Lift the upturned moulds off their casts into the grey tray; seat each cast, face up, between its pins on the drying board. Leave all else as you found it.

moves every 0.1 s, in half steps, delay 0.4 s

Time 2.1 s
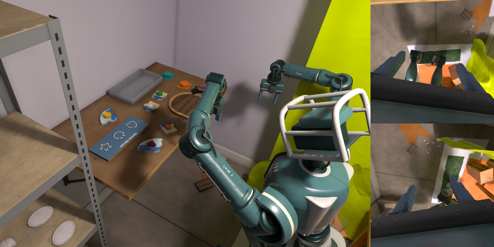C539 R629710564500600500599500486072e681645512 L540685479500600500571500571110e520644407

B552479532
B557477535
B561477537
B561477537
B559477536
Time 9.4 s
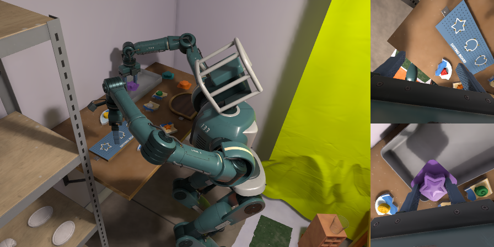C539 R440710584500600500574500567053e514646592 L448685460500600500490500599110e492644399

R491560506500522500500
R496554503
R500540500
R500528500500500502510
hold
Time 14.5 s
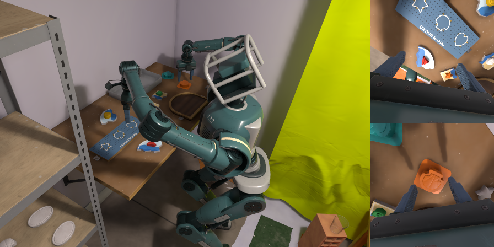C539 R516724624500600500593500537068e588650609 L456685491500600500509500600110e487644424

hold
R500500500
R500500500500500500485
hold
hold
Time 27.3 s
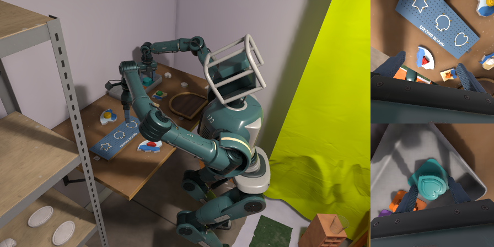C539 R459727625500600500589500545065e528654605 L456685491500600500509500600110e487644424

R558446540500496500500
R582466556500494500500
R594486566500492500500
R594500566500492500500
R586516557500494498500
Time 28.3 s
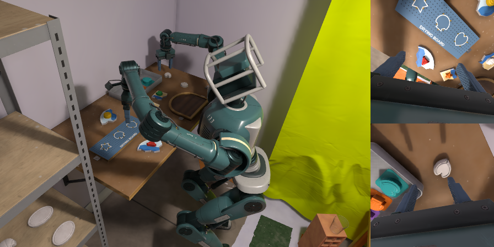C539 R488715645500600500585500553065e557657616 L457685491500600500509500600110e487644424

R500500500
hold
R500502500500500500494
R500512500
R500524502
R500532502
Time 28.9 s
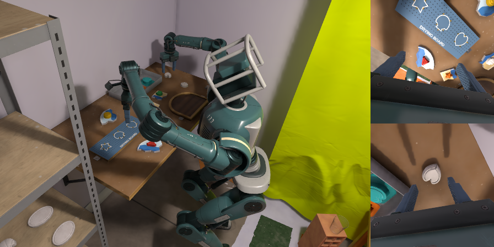C539 R490719647500600500585500553065e559660617 L456685491500600500509500600110e487644424

R500536502500498500500
R498530500
R500522500
R500512500
hold
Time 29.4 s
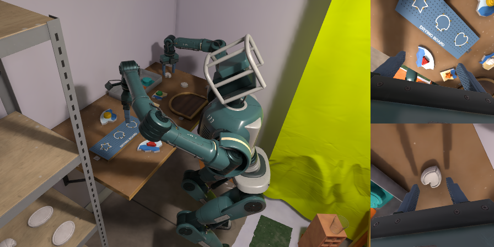C539 R490725647500600500584500554059e559662618 L456685491500600500509500600110e487644424

hold
R500500500500500500483
hold
hold
hold
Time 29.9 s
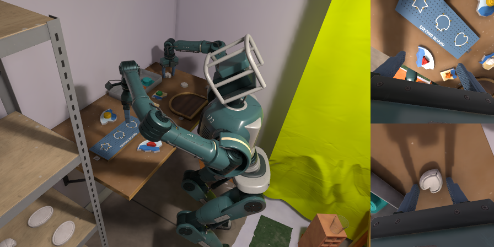C539 R490729647500600500584500554059e559663618 L457685491500600500509500600110e487644424

R500498500
R500488500
R500476500
R500460500
R500450500
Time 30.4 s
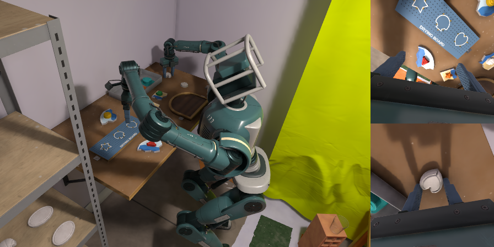C539 R490729647500600500584500554046e559663618 L456685491500600500509500600110e487644424

R500444500
R500446500
R500460500
R500472500
R500486500
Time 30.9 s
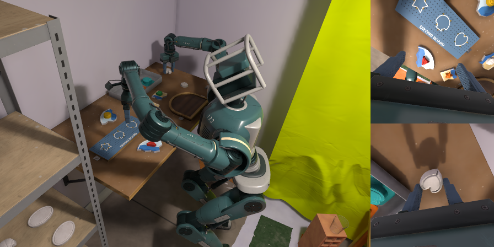C539 R490716647500600500584500554046e559659617 L457685491500600500509500600110e487644424

hold
hold
hold
hold
hold
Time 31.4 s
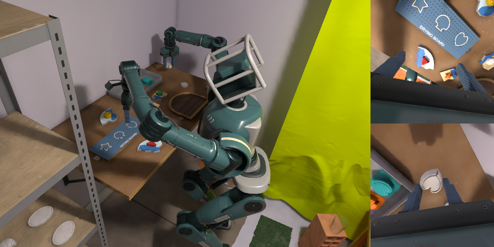C539 R490711647500600500584500554046e559657616 L456685491500600500509500600110e487644424

B499503503
B497508509
B495513516
B493518522
B491523527
B489528531
R500498498 B488531536
B487534540
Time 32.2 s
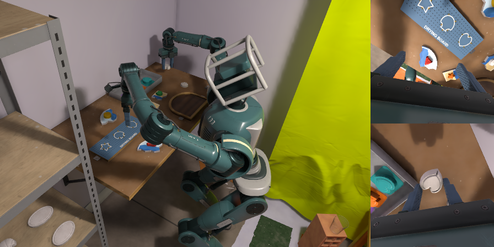C539 R486711641500600500582500557046e554657610 L457685484500600500506500600110e491644415

B486535542
B485537543
B484537543
B485536543
B486534541
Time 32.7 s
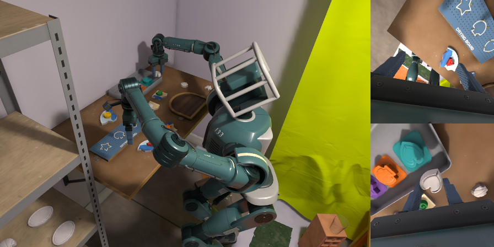C539 R472712612500600500574500567046e543657589 L464685453500600500493500600110e507644388

B487533538
B488530535
B490526530
B491521526
B493517520
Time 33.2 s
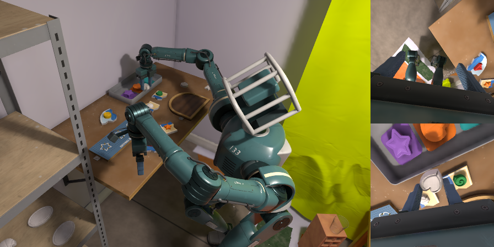C539 R459712572500600500562500578046e534657564 L478685414500600500476500597110e529644360

B496512514
B498506507
hold
hold
hold
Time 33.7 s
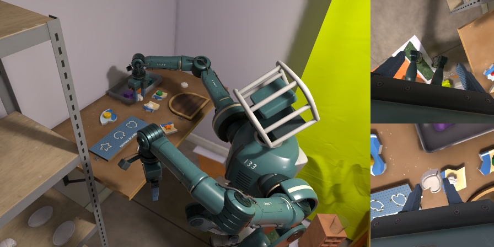C539 R456711551500600500555500584046e531657550 L488685395500600500468500595110e544644346

hold
hold
hold
R498500490500514500500
R496500478500530500500
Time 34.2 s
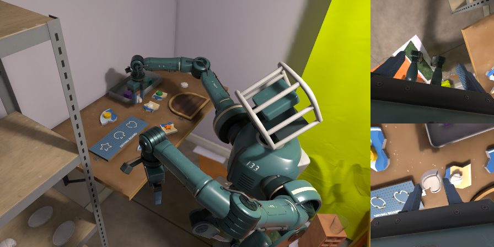C539 R455711550500600500555500584046e531657550 L489685394500600500468500595110e544644345

R494500469500548500500
R493500463498562500500
R493500461498572500500
R493500461498576500500
R491500463498578500500
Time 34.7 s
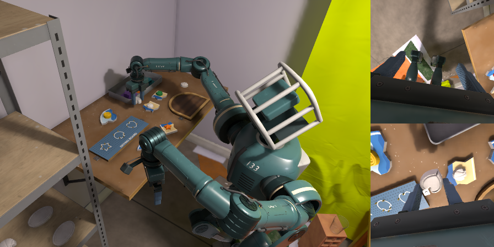C539 R455711546500600500570500571046e530655548 L489685394500600500468500595110e544644345

R493500465498578500500
R494502467500578500500
R494502469500578500500
R494502467498578500500
R494504467498578500500
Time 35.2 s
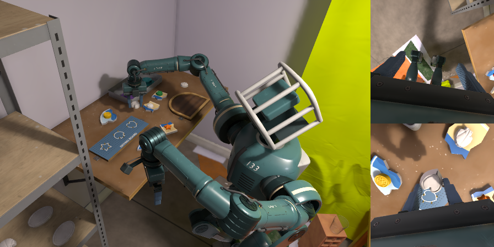C539 R453712536500600500600500503046e527649544 L489685394500600500468500595110e544644345

R494504469498576500500
R492506469498576500500
R493510465500578500500
R493514465500578500500
R494518467498574500500
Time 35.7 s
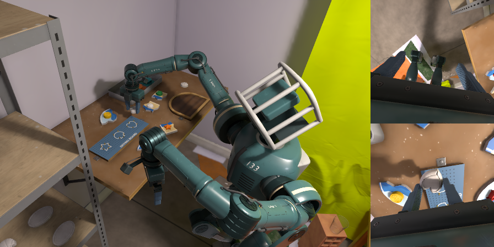C539 R451712528500600500582500443046e524643537 L489685394500600500468500595110e544644345

R495524470498570500500
R497524482500554500500
R498520490500536502500
R499512496500518502500e496506503
R500504500500506500500
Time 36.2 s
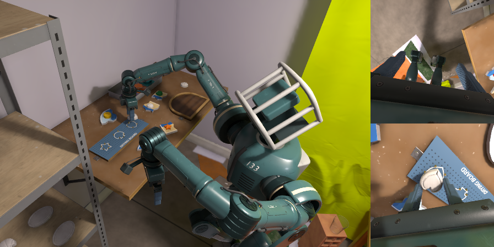C539 R449717519500600500528500404046e520639530 L489685394500600500468500595110e544644345

hold
hold
R497504505500502498500
R495510507
R495512507500502498500
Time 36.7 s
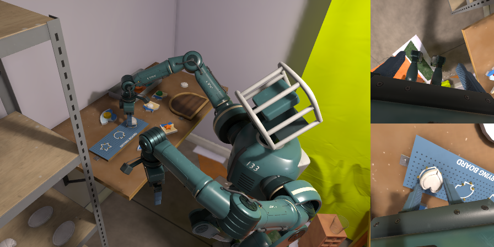C539 R449719518500600500511500401046e519639529 L489685394500600500468500595110e544644345

R498510502
R500512500
R500514500
R500516500
R500514500
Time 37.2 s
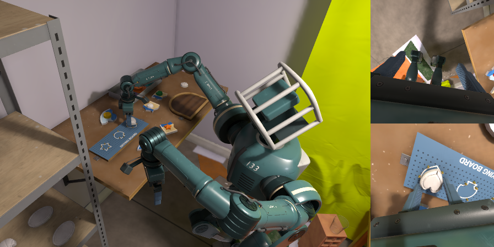C539 R448721519501600500510500400046e518641529 L489685394500600500468500595110e544644345

R500508500
hold
hold
R500502500500500500510
hold
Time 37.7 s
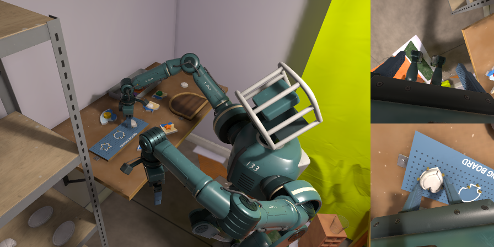C539 R448725519501600500510500400046e517642529 L489685394500600500468500595110e544644345

hold
hold
R500492500
R500480500
R500470500500488500500
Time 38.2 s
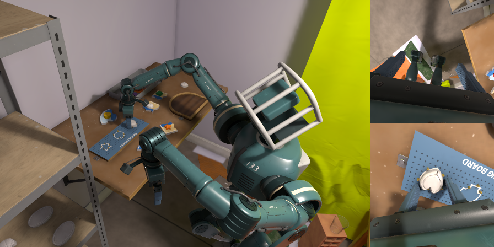C539 R448725519501600500510500400056e517642529 L489685394500600500468500595110e544644345

R500468500500468500500
R500472500500450500500
R500480502500436500500
R500486502500430500511
R500488500500428500500
R500490500500428500500
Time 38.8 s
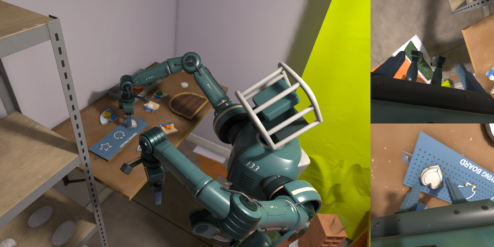C539 R448719519501600500525500403056e519641530 L489685394500600500468500595110e544644345

R502490500500426500500
R502490502500428500500
R502488502502426502500
R502490502500428502500
R502488502500430500500
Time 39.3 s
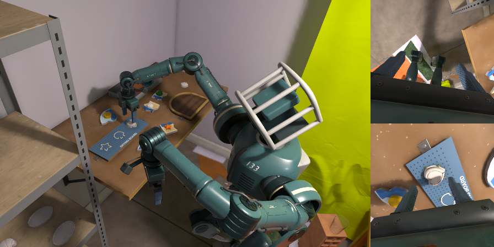C539 R448715520501600500582500443067e520644534 L489685394500600500468500595110e544644345

R505492503500440498500
R505494503500454500500
R505498503500470500500
R502498502500486500500
hold
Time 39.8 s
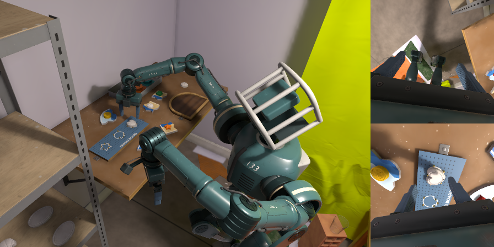C539 R449712520500600500600500503067e521647537 L489685394500600500468500595110e544644345

hold
hold
B500498497
B502495488
B504489474
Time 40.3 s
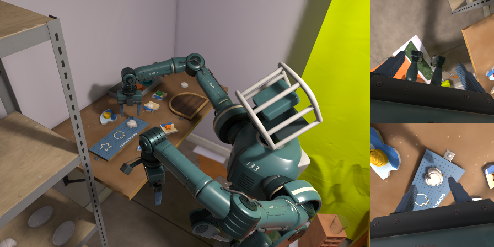C539 R450712520500600500599500517067e522647539 L489685394500600500468500595110e544644345

B505484460
B506478448
B507474439
B508471432
B508469426
B508468423
